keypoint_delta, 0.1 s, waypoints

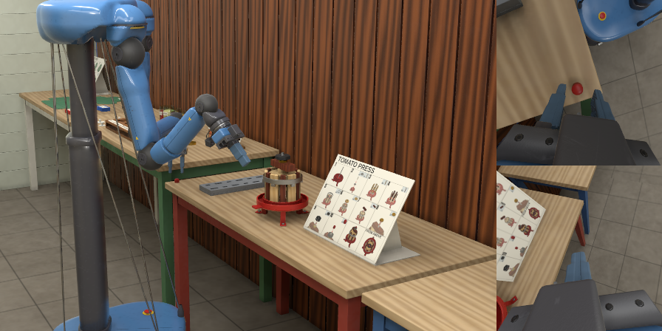R -13 580 2324, 55 75 -37, -56 0 -83, 0. L -327 856 3271, -1 98 -21, -100 0 1, 42. Base. Camera 1673, 0 25 97, 100 0 0

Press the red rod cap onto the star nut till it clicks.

R500500500 L501517499 B499500500
